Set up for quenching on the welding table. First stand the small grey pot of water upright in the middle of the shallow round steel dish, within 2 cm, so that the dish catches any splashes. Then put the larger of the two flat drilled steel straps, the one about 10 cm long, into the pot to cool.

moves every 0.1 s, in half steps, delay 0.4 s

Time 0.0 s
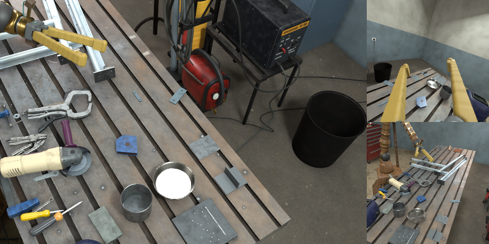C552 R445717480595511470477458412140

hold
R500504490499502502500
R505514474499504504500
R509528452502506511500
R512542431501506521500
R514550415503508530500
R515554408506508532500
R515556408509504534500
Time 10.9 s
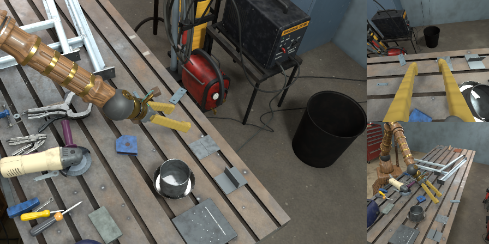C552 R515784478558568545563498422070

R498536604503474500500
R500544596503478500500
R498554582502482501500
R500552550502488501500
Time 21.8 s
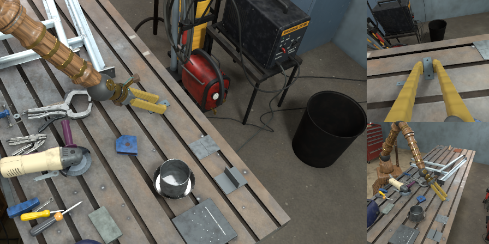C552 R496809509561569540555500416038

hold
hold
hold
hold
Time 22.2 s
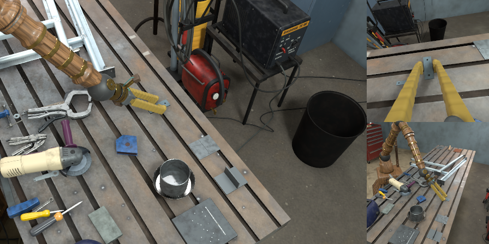C552 R496809509560570539555500416034

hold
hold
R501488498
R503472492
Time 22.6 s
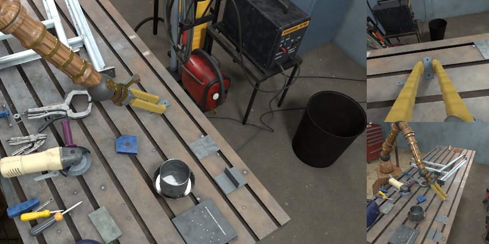C552 R496809509560570539555500416032

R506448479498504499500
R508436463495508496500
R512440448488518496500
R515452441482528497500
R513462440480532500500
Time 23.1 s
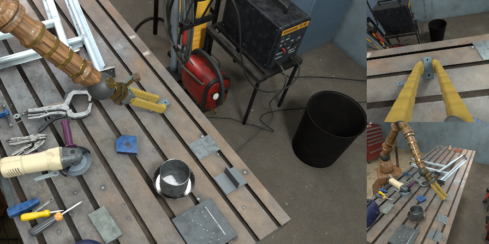C552 R497806508560570539554500416034

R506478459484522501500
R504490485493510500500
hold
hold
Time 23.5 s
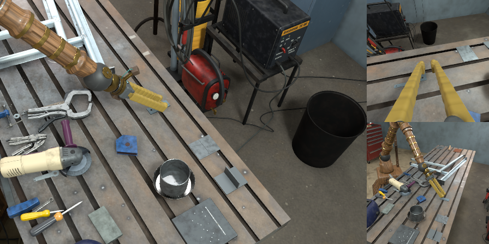C552 R499794497566571524542491409015

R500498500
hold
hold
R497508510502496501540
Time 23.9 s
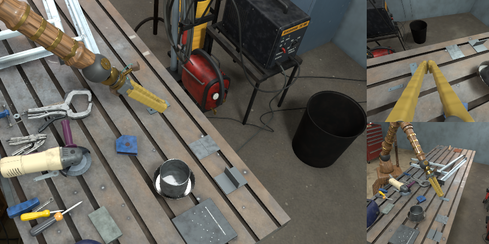C552 R500792493567572516535487407000

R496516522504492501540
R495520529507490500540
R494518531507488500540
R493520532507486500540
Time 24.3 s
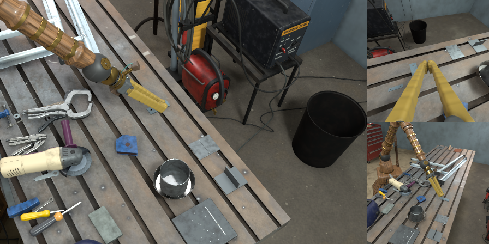C552 R500792493567572516535487407000

R493522532509484502540
R494522531510484500540
R493522530510486500533
R493524525509488502500
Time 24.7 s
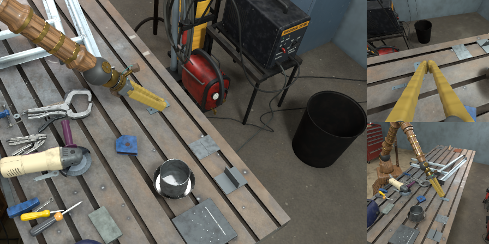C552 R499796500566572524543491410005

R495526519507488500500
R498524509504492501500
R499520502
R500516500
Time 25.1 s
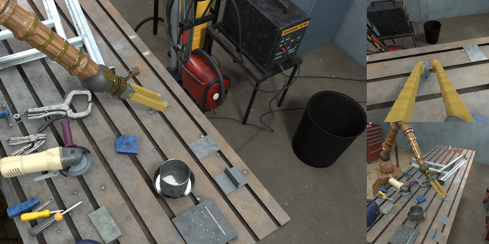C552 R497801507562570535552497415040

R500516500
hold
R500502500
hold
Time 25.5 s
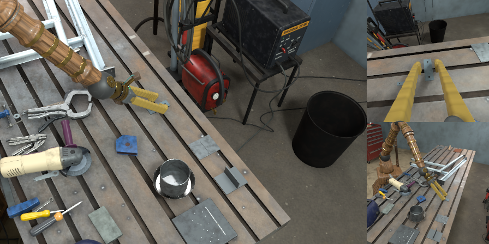C552 R497807508560569540556500417051

R500500500502500501478
hold
R500502500500500500500
hold
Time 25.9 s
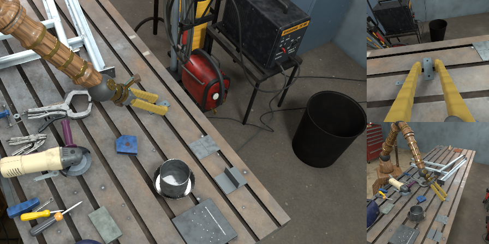C552 R497808508560569540556500417051

hold
hold
hold
hold
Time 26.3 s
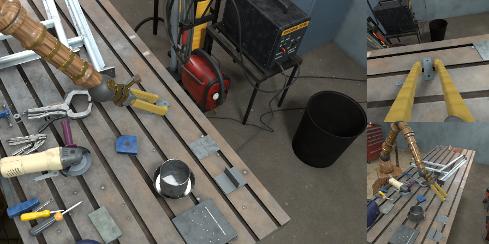C552 R497809508560569540556500417043

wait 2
R492500494
R484500488
R477502485500502500500
R469502481499502502500
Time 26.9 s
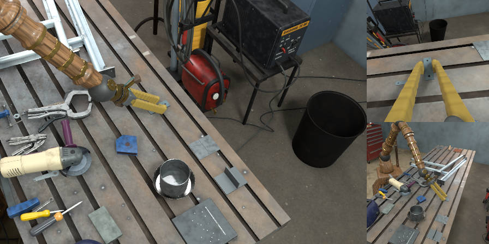C552 R497808508560569540556500417031

R464502478
R460502477
R458502476499500502500
R458502476
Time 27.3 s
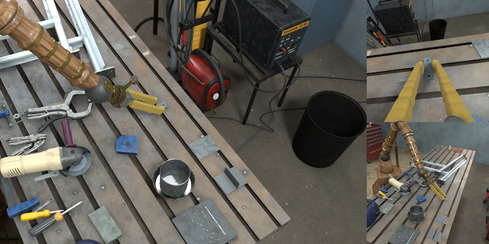C552 R493808506560569540555500417030

R459502474498500503500
R459502474
R458502476
R458502476
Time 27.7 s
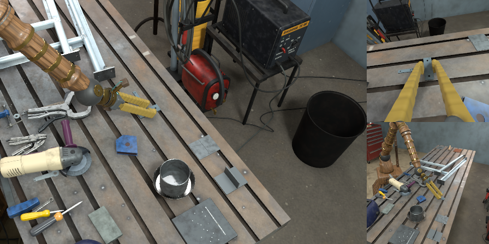C552 R485808501560570539555500416030

R460502477498500503500
R461502475
R459502474499500504500
R459502474
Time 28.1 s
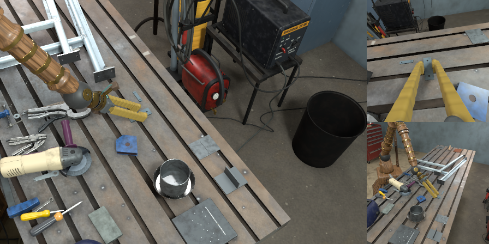C552 R476808496559571539555500416030

R460502477
R460502477499500502500
R458502476498500503500
R461502475498500503508
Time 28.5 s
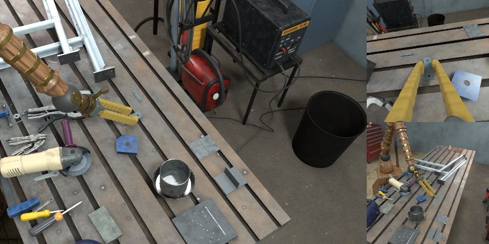C552 R467808490558572538555500416030

R467502480
R477502485
R486504492
R495506496
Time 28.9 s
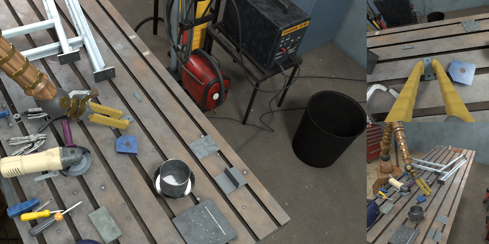C552 R459808485558573537555500416030

R500508500
R500508500500500500462
R500506500
hold
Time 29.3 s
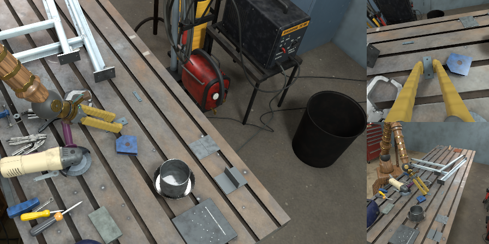C552 R454809482557573537555500416038

R502504501
hold
hold
hold
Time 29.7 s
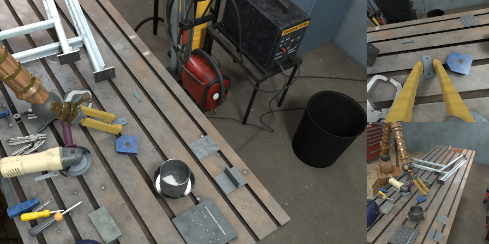C552 R454810482557573537555500416037

hold
R503492500
R503478500
R505462496
